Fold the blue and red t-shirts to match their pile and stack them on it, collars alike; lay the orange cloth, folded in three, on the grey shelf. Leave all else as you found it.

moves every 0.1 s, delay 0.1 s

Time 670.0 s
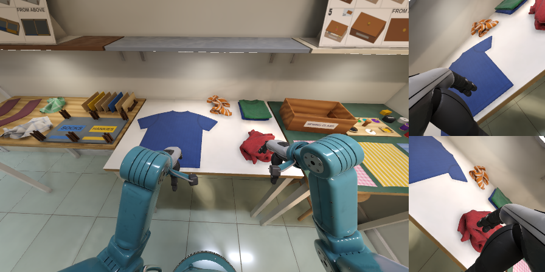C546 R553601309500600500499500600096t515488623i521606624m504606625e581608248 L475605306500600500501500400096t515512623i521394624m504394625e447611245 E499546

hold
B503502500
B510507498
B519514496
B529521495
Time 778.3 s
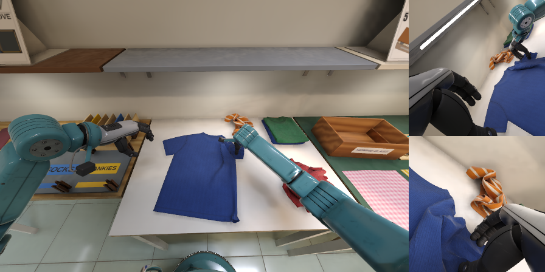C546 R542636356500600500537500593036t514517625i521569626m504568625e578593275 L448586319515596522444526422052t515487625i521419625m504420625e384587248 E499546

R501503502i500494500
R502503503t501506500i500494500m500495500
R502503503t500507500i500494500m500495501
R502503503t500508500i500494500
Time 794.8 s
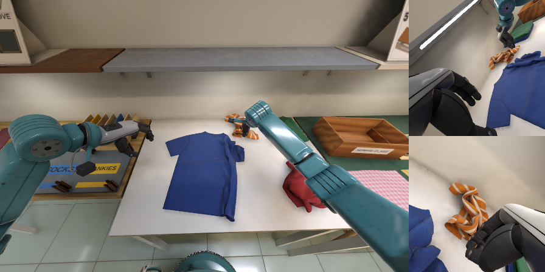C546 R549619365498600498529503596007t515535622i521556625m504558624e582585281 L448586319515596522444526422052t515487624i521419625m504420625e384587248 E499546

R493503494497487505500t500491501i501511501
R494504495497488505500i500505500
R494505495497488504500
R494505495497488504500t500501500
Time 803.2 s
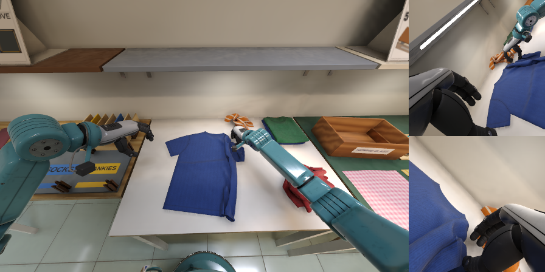C546 R540635367496597524484476596028t514527624i521570625m504570625e584595270 L448586319515596522444526422052t515487625i521419625m504420625e384586248 E499546

R497500494t503493501
R497501493
R497502493t502493501
R498502494
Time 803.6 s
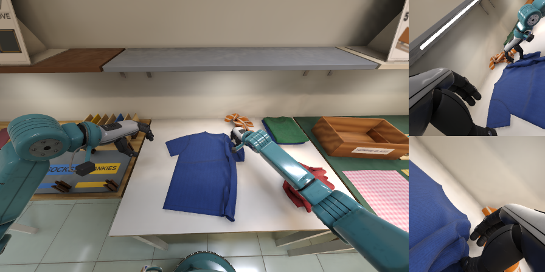C546 R539634365496597524484475596030t516524624i521570625m504570625e584596268 L448586319515596522444526422052t515487625i521419625m504420625e384586248 E499546

R498502494
R498502493
R497502493t501494501
R498502494
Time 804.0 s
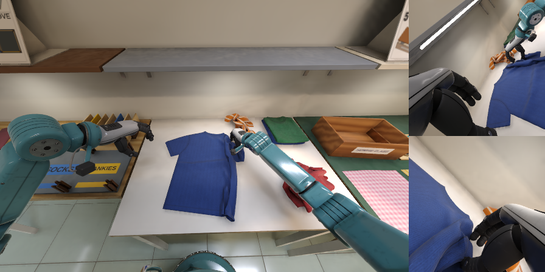C546 R538634363496597524484475596031t516524624i521570625m504570625e585597267 L448586319515596522444526422052t515487625i521419625m504420625e384587248 E499546

R498502495
R499502496
R499502497
hold
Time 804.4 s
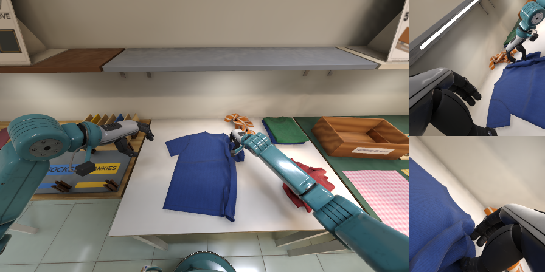C546 R538634361496597524484475596032t516523625i521570625m504570625e585597266 L448586319515596522444526422052t515487625i521419625m504420625e384587248 E499546

hold
R500498499e503497502
R500494499
R501488500t500497500
R502484500499499500500t499503499
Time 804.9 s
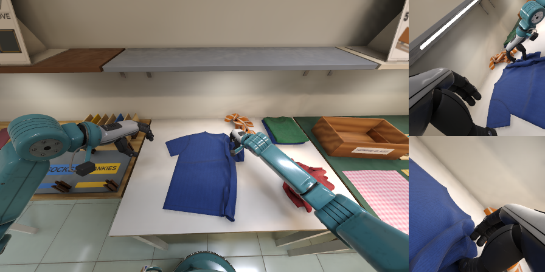C546 R538633361496597524484476596036t516519625i521570625m504570625e586596267 L448586319515596522444526422052t515487625i521419625m504420625e384587248 E499546

R505484500497498499500t499504499
R509486501494498498500
R512489501492498498500t499502500
R514490501491497498500
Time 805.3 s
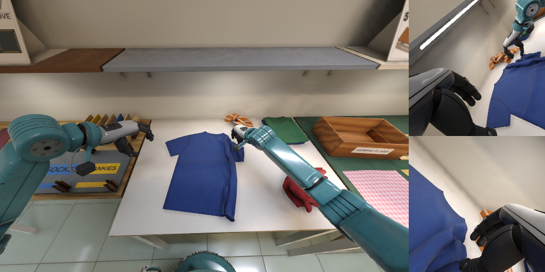C546 R541626361497598518482482597033t515522624i521570625m504570625e589592270 L448586319515596522444526422052t515487625i521419625m504420625e384587248 E499546

R516492501490496498500t500501500
R516494501490496498500
R512496501492497499500
R508497500494498499500
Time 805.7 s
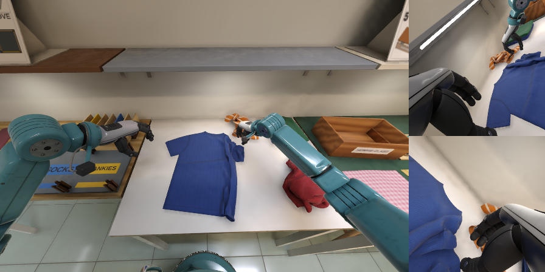C546 R547623361499600504476496597032t515523624i521570625m504570625e591586274 L448586319515596522444526422052t515487625i521419625m504420625e384587248 E499546

R504499500
R502500500
hold
hold
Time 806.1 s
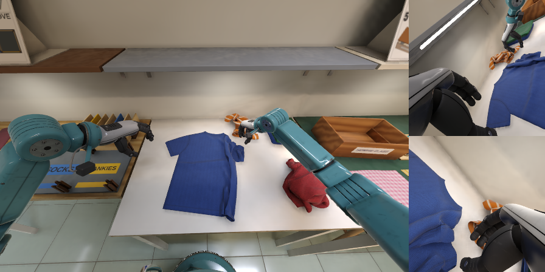C546 R549623361500600500475500597032t515523624i521570625m504570625e592585275 L448586319515596522444526422052t515487625i521419625m504420625e384587248 E499546

R500495496500497500500t500497500i500503500m500503500 L500504500499502501500t500502500i500499501m500498500
R500489491500493500500t500491500i500509500m500509500 L500508499498505502500t500505500i500495501m500495500
R500484487500488500500t500486500i500514500m500514500 L500512498497508503500
R499481484500486500500t500487500i500513500m500513500 L501515498496510504500i500497500
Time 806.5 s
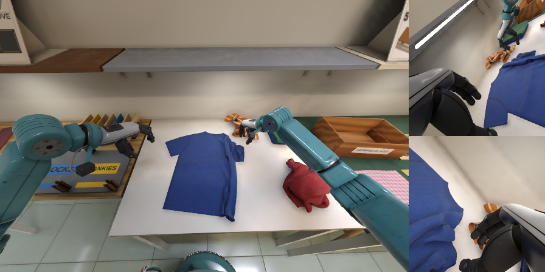C546 R549619357500600500465500594046t515516624i521578625m504578625e595584274 L447589318514597518438523425060t515490625i521416626m504416625e384586248 E499546

R498481482500485500500i500508500m500508500 L501515499496510504500
R497483482499484500500 L500513499497509503500
R496485482499484500500 L500512498497508502500
R494487482500485500500 L500511498497507502500
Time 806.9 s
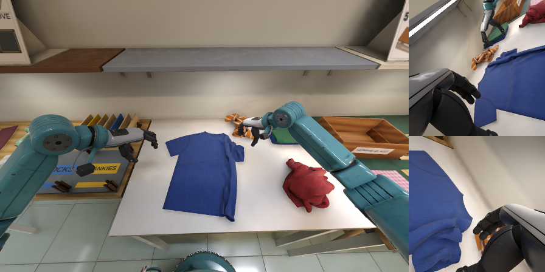C546 R547611349500600500445500583062t515508624i521585625m504586625e600581272 L448595318511599511427516433062t515492625i521415626m504415625e384585249 E499546

R492489482500485500500 L501510499497507503500
R490490482499484500500 L501509499498507503500
R488491483499484500500 L500509499498506502500
R486493483500485501500 L500508499498505502500
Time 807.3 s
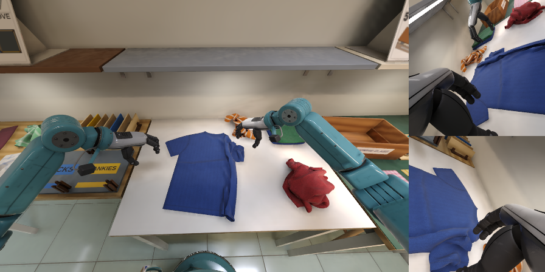C546 R543606342501600500427500568063t515508624i521585625m504586625e602579272 L448599317508599507420511441062t515492625i521415626m504415625e384585250 E499546

R488496486500488501500 L500506500499504501500
R492498491499492500500 L500503500499502501500
R495499495499496500500
L500500500
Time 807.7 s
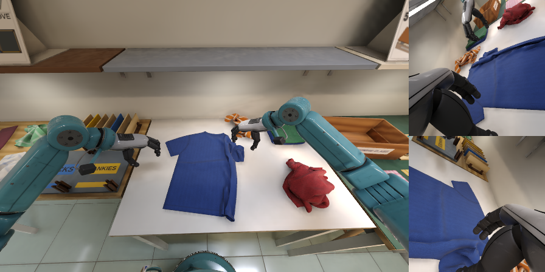C546 R539605337500600500419500558063t515508624i521585625m504586625e602579272 L448601317507600505418508443062t515492625i521415626m504415625e384585251 E499546

hold
hold
B499497500
B498486500
B497472501
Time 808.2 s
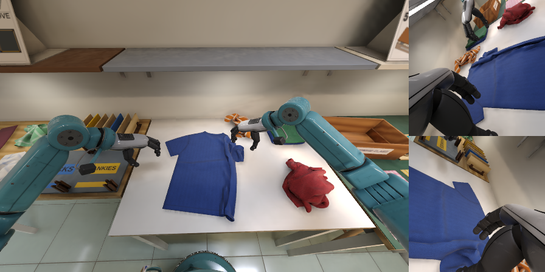C546 R540605337500600500419500558063t515508624i521586625m504586625e603579272 L448601317507600505418509443062t515492625i521415626m504415625e386585251 E499546

B495459502
B493449502
R501500500 B492444502
B492444501
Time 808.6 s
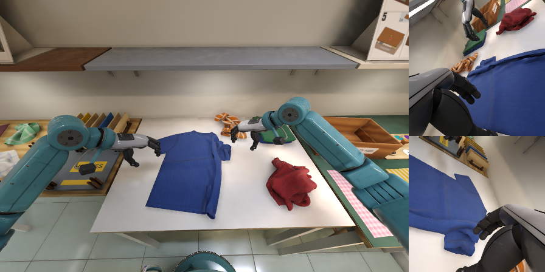C546 R539605337500600500419500558063t515508624i521586625m504586625e602579272 L448601317507600505418508443062t515492625i521415626m504415625e384585251 E499546

B493448501
B495455502
B496466502
B497480500
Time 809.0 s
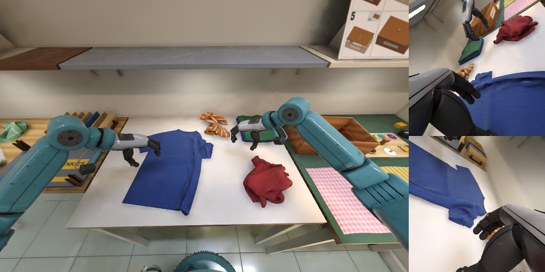C546 R539605337500600500419500558063t515508624i521586625m504586625e602579272 L447601317506600505418508443062t515492625i521415626m504415625e384585251 E499546

hold
L498501500
hold
hold
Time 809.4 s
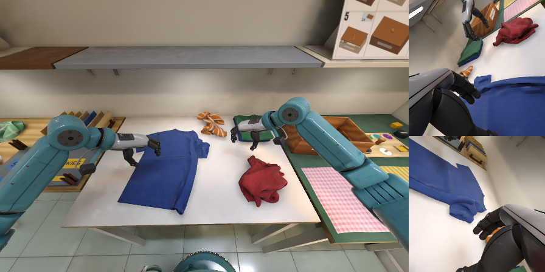C546 R539605337500600500419500558063t515508624i521586625m504586625e603579272 L448601317507600505418508443062t515492625i521415626m504415625e385585251 E499546

hold
hold
hold
R491500502500498500500 L503501500500503501500
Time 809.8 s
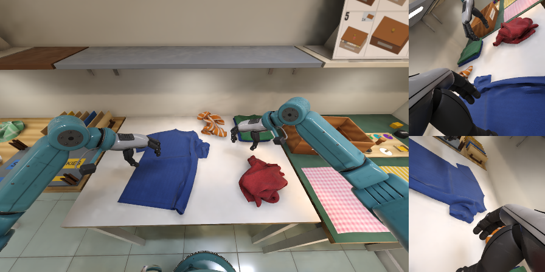C546 R539605337500600500419500558063t515508624i521586625m504586625e602579272 L448601317507600505418508443062t515492625i521415626m504415625e385585251 E499546

R481501505500495500500 L507503501499506501500
R471503508500493500500 L511506502499509502500
R464506509500491500500 L514509502499512503500
R462508509500490500500 L517511502499513503500
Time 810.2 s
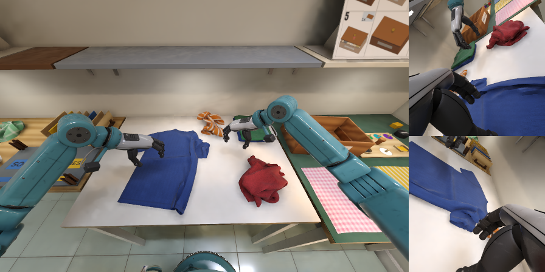C546 R528607340500600499413500550063t515508624i521586625m504586625e593580279 L452604317504600503411505454062t515492625i521415626m504415625e388586256 E499546

R462510509501490500500 L518513502498513502500
R463512509501490500500 L519516503499514502500
R464514509501489500500 L520518503499514502500
R464516508500489500500 L521519502499514501500
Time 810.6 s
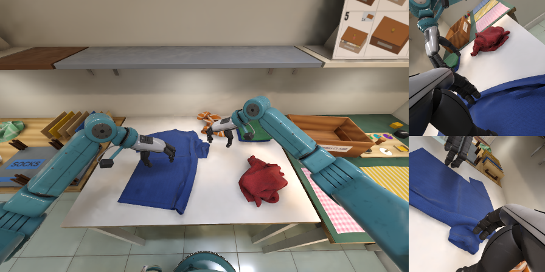C546 R512612344500600500407500536063t515508624i521586625m504586625e579580285 L460610318501600500404501473062t515492625i521415626m504415625e395588262 E499546

R464517508500488500500 L522520503500514501500
R465518508501488500500 L522522503500514501500
R467520508501488500500 L523524503500514500500
R469524508500488501500 L524527503500514500500
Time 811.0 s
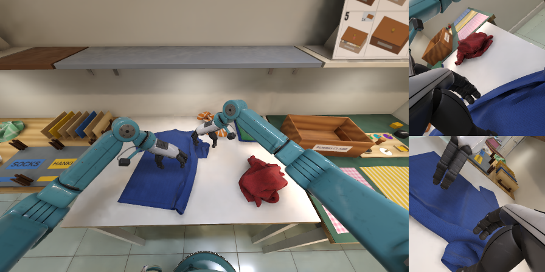C546 R497620348500600500402501518063t515508624i521586625m504586625e563577290 L470620319500600499400500494062t515492625i521415626m504415625e403590267 E499546

R472525507500488501500 L524528503501513500500
R480522505501491500500 L519523502501510500500
R488516503501494500500e476486504 L513516501500507500500
R494508502 L507508501
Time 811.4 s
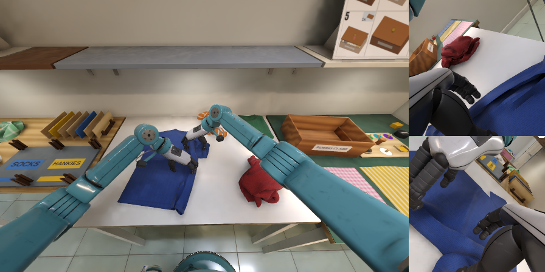C546 R488629350500600500400500504063t515508624i521586625m504586625e547572292 L478630320500600500401500510062t515492625i521415626m504415625e412592271 E499546

hold
hold
hold
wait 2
R500502500 L500501500
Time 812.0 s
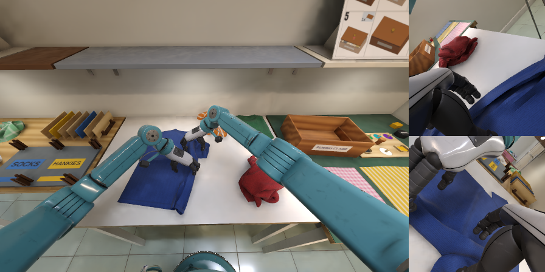C546 R487630351500600500400500504063t515508624i521586625m504586625e547571292 L478630320500600500401500511062t515492625i521415626m504415625e412592271 E499546

R500504500 L500503500
R500506500 L500505500
R500506500 L500506500
R500507500e498497501 L500506500
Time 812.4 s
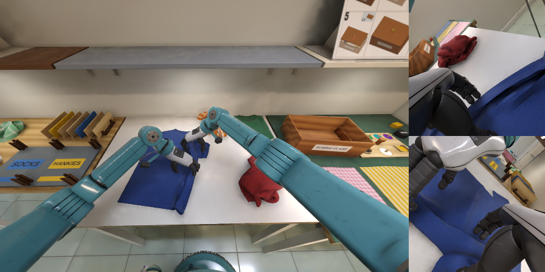C546 R487632351500600500400500504063t515508624i521586625m504586625e545571292 L478632320500600500401500511062t515492625i521415626m504415625e412593271 E499546

R500507500e498496502 L500506500
R501507500e497497501 L500507499
R499507500e495499500 L500507499
R499505500e495498500 L500506500
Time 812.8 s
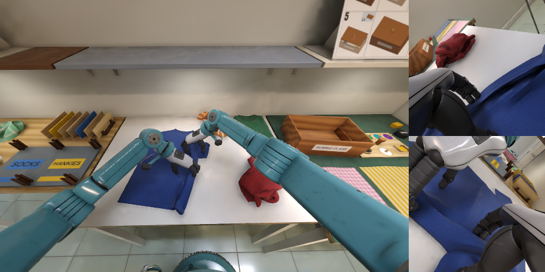C546 R487635350500600500400500504063t515508624i521586625m504586625e544570293 L478635320500600500401500511062t515492625i521415626m504415625e413593270 E499546

R500504500e497498500 L500504500
Re498499500
L500501500
Lm500499500
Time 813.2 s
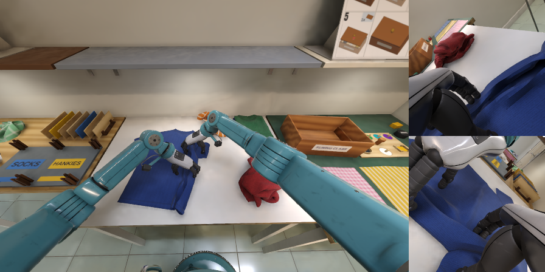C546 R487636351500600500400500504063t515508624i521586625m504586625e543569293 L478636320500600500401500511062t515492625i521415626m504415625e413594270 E499546

hold
Rt500504500i500497500m500497500 Lt500497500i500501500m500503500
Rt500506500i500495500m500495500 Lt500495500i500504500m500505500
Ri500495500 L501501500
Rt500505500i500495500m500495500 L502501500t500495500i500504500m500505500
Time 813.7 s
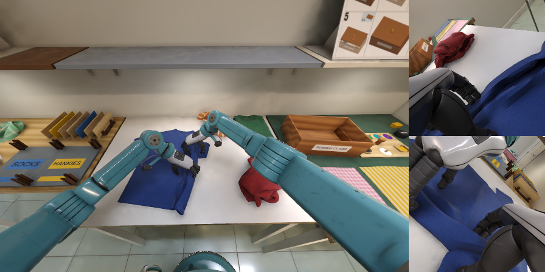C546 R487636351500600500400500504055t515512624i521582625m504582625e543569293 L479636320500600500401500511056t515489625i521417626m504418625e413594270 E499546

R499501500t500504500i500495500m500495500 L502501500t500496500i500504500m500505500
Rt500504500i500495500m500495500 Lt500496500i500505500m500505500
Rt500504500i500495500m500495500e499496502 L501501500t500496500i500505500m500505500
Rt500504500i500495500m500495500 L502501500t500496500i500505500m500505500
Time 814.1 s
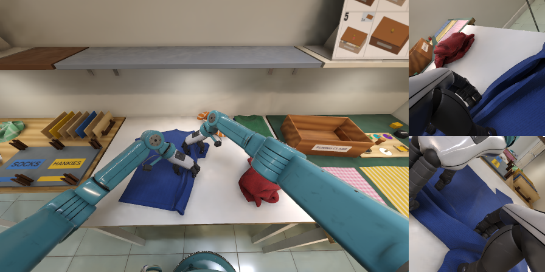C546 R487636351500600500400500504046t515516624i521577625m504577625e543569293 L479636320500600500401500511048t515485625i521422626m504424625e413594270 E499546

R500501501t500504500i500495500m500495500 Lt500496500i500506500m500505500
Rt500504500i500495500m500495500 L501501500t500496500i500506500m500505500
R499501500t500504500i500495500m500495500 L501501500t500495500i500506500m500505500
Rt500504500i500495500m500495500 L502501500t500495500i500506500m500505501
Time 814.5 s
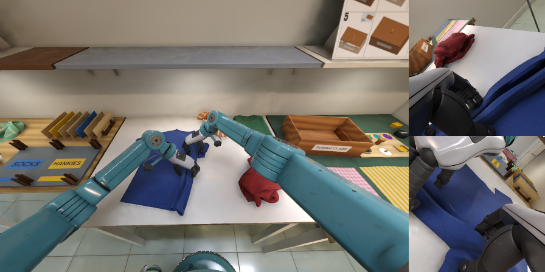C546 R487636351500600500400500504037t515519624i521571625m504571625e542568293 L480636320500600500401500511038t515482625i521429626m504429625e414594270 E499546

Rt500504500i500495500m500495500e502498502 L502501500t500495500i500506500m500504501
R499501500t500505500i500495500m500495500 L502501500t500495500i500507500m500505500
Rt500505500i500495500m500495500 Lt500494500i500507500m500506500
Rt500505500i500495500m500495500 L501501500t500494500i500507500m500506500
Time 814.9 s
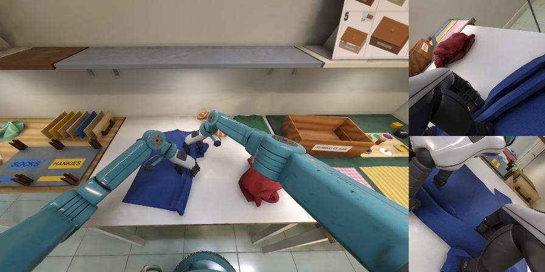C546 R486636351500600500400500504027t515523625i521565625m504565625e542567293 L481636320500600500401500511026t515477625i521436626m504435625e414594270 E499546

Rt500505500i500495500m500495500 L502501500t500494500i500507500m500505500
R499501500t500505500i500494500m500495500 L502501500t500494500i500507500m500506500
Rt500506500i500494500m500495500 L502501500t500494499i500507499m500506499
Rt500506500i500494500m500495500 Lt500493499i500508499m500506499
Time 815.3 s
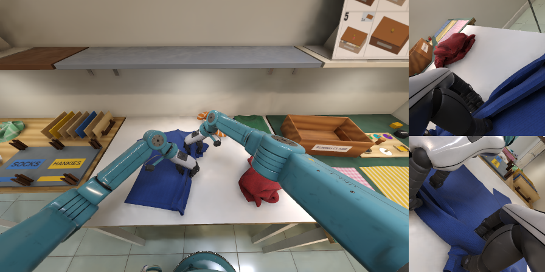C546 R486636351500600500400500504017t515528625i521559626m504560625e542567293 L482636320500600500401500511014t515471625i521444626m504442626e415594271 E499546

R499501500t500506500i500494500m500495500 L502501500t500493500i500507499m500506500
Rt500507500i500493500m500495500 Li500506499
Rt500507499i500493499m500494499 Lt500494499i500506498m500505500
Rt500508499i500492498m500494499 Lt500497499m500506500
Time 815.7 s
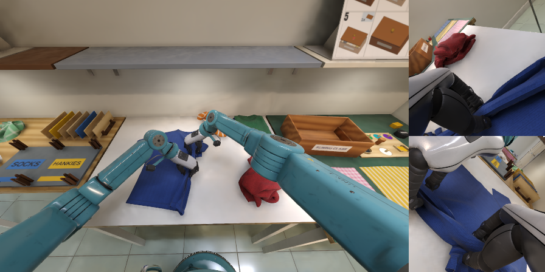C546 R486636351500600500400500504007t515532625i521554627m504555626e541567293 L482636320500600500401500511006t515468626i521448626m504447626e415594271 E499546

Rt500504499i500493498m500494500 Lm500506500
Ri499497499m500494500 Lt501491498m500502499
Rm500493499 Lt502478493i499511496m501505496
Rt501517495i498490496m501495497 Lt503467487i498518492m501508494
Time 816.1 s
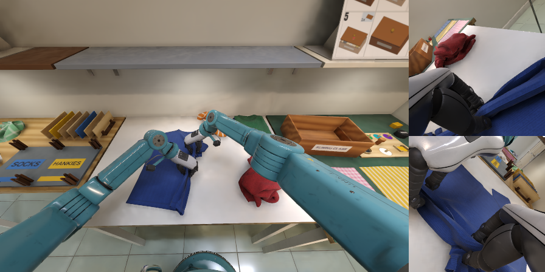C546 R486636351500600500400500504005t515531626i521552626m504550627e541567293 L482636320500600500401500511004t515468625i522449625m504449626e415594271 E499546

Rt502529490i498483493m501493495 Lt504465485i497521490m501510494
Rt504537484i498477489m501490493
Lm500511494
Rt503537484i495478489 Lt504465484
